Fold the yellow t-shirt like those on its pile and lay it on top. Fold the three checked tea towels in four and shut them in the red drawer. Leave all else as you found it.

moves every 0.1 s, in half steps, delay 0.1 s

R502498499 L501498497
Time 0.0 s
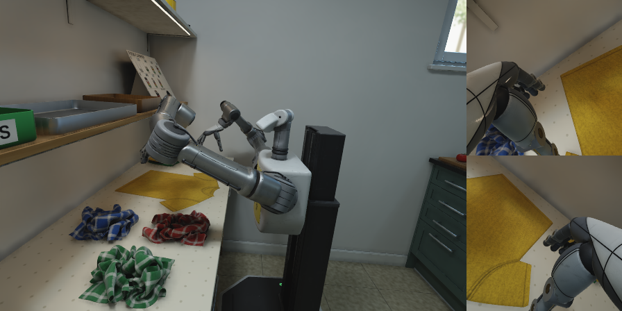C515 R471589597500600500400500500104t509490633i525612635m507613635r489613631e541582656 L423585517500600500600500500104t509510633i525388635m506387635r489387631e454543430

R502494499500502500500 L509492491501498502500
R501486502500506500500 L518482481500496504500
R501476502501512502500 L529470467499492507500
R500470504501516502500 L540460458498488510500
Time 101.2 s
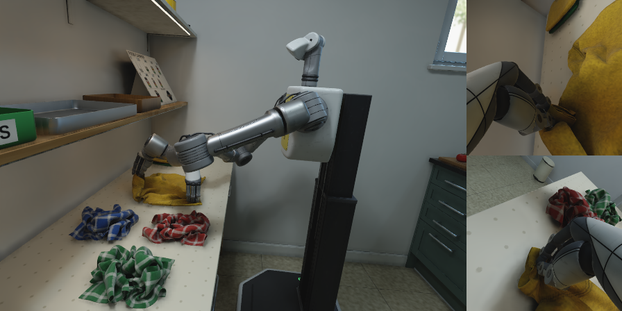C515 R463625512499600500517500401000t520557629i524565633m505558635r489560631e515594597 L394610535458591500534516407000t517457635i524442636m508441637r489448632e472553440

Rt502521487 Lt506458477
Rt502521487 Lt506458477
Rt502521487 Lt506458477
Rt502521487 Lt506458477
Rt502521487 Lt506458477
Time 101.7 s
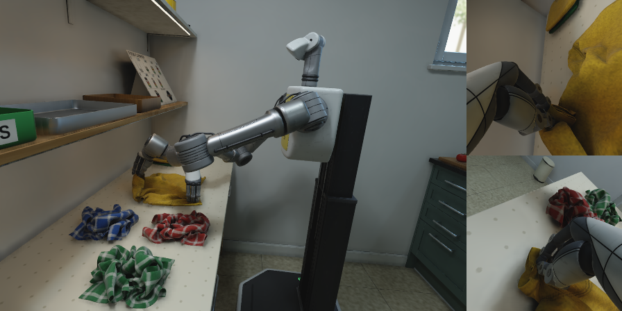C515 R463625512499600500517500401000t520557629i524566633m505557635r489559631e515594597 L394610535458591500534516407000t517457635i524442636m508441637r489448632e472553440

R501498502t502521487 L500498500498502501500t506458477
R501488502t502521487 L498498501499502503500t506458477
R503476503t502521488i499486495 L494496501499502503500t506458477
R509466500499500498500t501518489 L494496501499502503500t506458477
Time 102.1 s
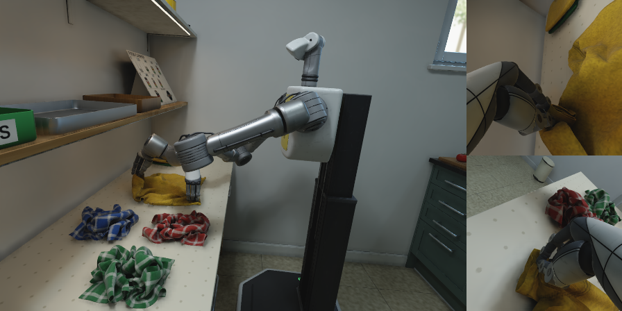C515 R463624512500600500517500401000t521560628i524568634m505547631r489559631e515593597 L393610536457590500533516407000t517457635i524442636m508441637r489448632e472552441

R512466501t501518489i498483494m500498500r500499500 L491496500498504505500t506458477
R514468502t501518489m500498500 L488498499498504505500t506458477
R516476506501502497500t497484507i500502501m501508505 L486498502498504505500t506458477
R512488503t497487507i500499501m501505505r500496500 Lt506458477
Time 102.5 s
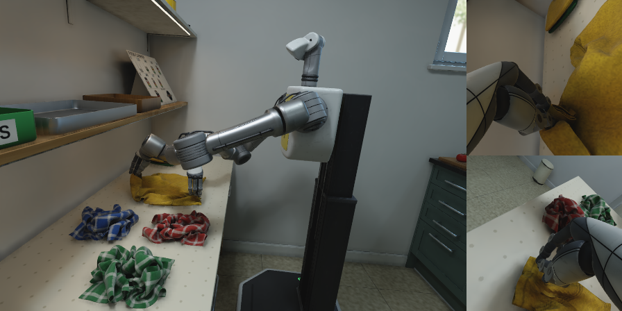C515 R466617512500600500517500401000t521560628i525568634m505545631r489558631e514592598 L390609535454589500530516406000t517457635i524442636m508441637r489448632e471551442

Rt498490506i500498501r500496500 Lt506458477
R502498499i500496500m501504502r500498500 Lt506458477
R502498499t499494501i500495500m500506501 Lt506458477
Rt498490501i500491500m500509501r500504500 Lt506458477
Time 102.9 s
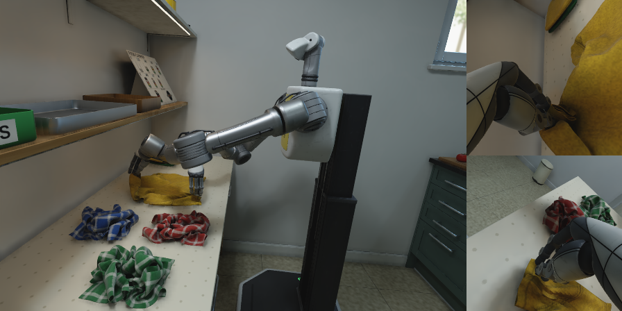C515 R466616513501600500516500401000t519553633i525566635m506549634r489555631e514592598 L389609536454589500529515406000t517457635i524442636m508441637r489448632e471551443

R502500499t498487501i500496500m500512502r500507500 Lt506458477
R500500500501500502500t498486502i499501500m500513502r500509500 Lt506458477
R497500499t498487501i499508500m500512501r500510500 Lt506458477
R495502498501498502500t498488500i500510500m500511500r500511500 Lt506458477
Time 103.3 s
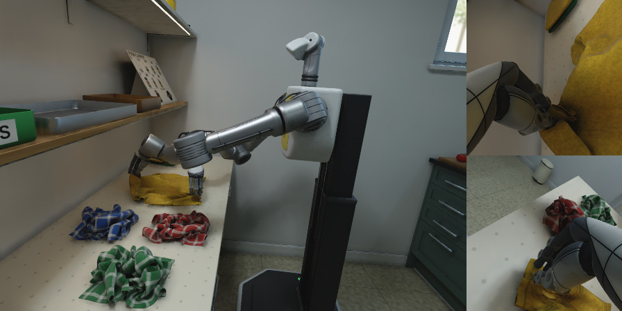C515 R466617513501600501516500401007t517539634i525563636m506562635r489563631e514592598 L389609536454589500529515406000t517457635i524442636m508441637r489448632e471551443

R495504498501498502500t498489500i500511500m500512500r500511500 Lt506458477
R497504497503500501500t498489500i500511500m500512500r500511500 Lt506458477
R497504497503500501500t498489500i500511500m500511500r500511500 Lt506458477
R497504497t499491500i500509500m500509500r500509500 Lt506458477
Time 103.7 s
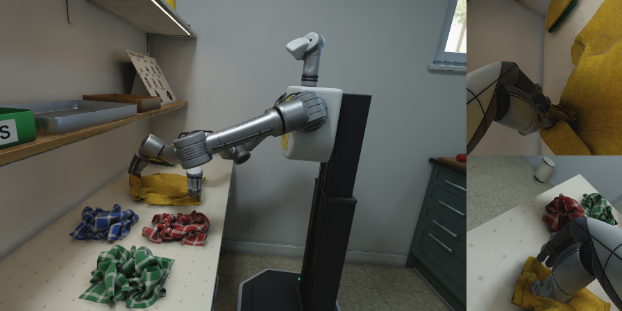C515 R465618512500600502517502401035t514526635i525577636m506577635r489577631e513591597 L389609536454589500529515406000t517457635i524442636m508441637r489448632e471551443

R497506499 Lt506458477
R497506499 Lt506458477
R498508501501500502500 Lt506458477
R498508501 Lt506458477
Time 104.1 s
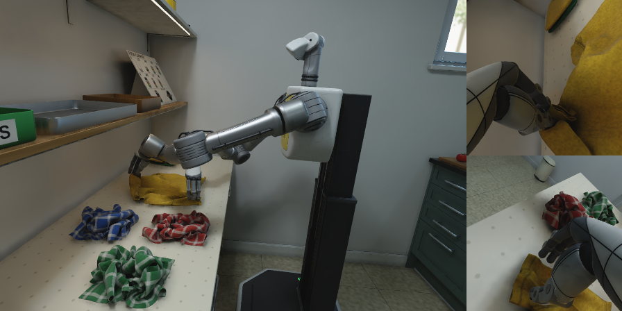C515 R464619512500600502517502401049t513519634i525584636m506584635r489584631e512591597 L389609536454589500529515406000t517457635i524442636m508441637r489448632e471551443

R498506501 Lt506458477
R500504500 Lt506458477
R500504500 Lt506458477
R502504499 Lt506458477
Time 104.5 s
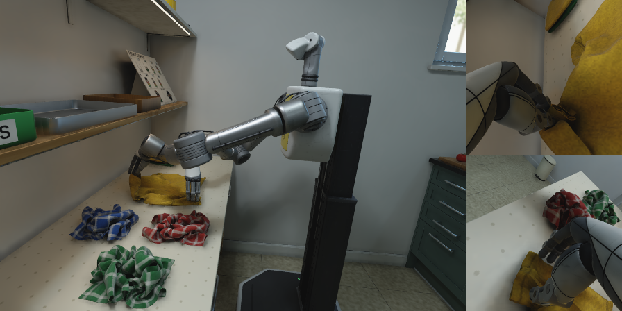C515 R463621512499600503517503401049t513519634i525584636m506584635r489584631e513591597 L389609536454589500529515406000t517457635i524442636m508441637r489448632e471551443

Lt506458477
Lt506458477
Lt506458477
Lt506458477
R501500502 Lt506458477
R501508502 Lt506458477
R503516501 Lt506458477
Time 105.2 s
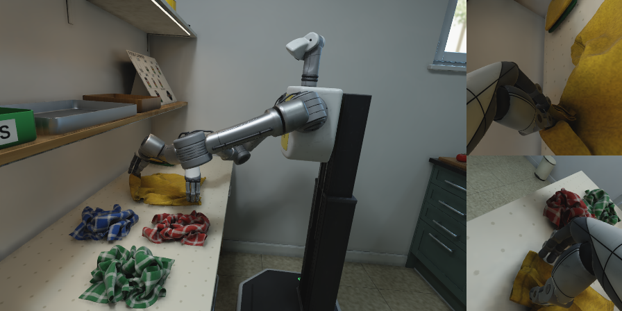C515 R463622512499600503517503401049t513519634i525584636m506584635r489584631e513592596 L389609536454589500529515406000t517457635i524442636m508441637r489448632e471551443

R502518499 Lt506458477
R502516499 Lt506458477
R503510501 Lt506458477
R503508503502500499500 Lt506458477
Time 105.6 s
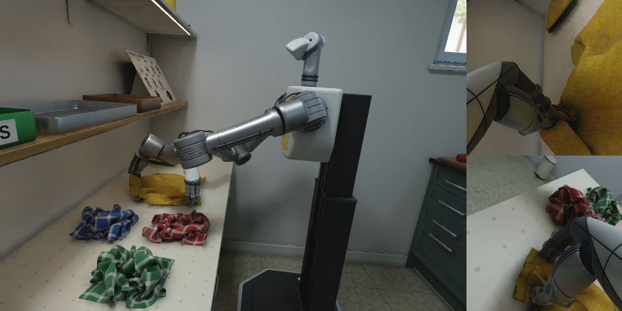C515 R463625511499600502517502401048t513518634i525583636m506583635r489584631e514592596 L389609536454589500529515406000t517457635i524442636m508441637r489448632e471551443

R501508502 Lt506458477
R501506502 Lt506458477
Rm501501501 Lt506458477
R503504501 Lt506458477
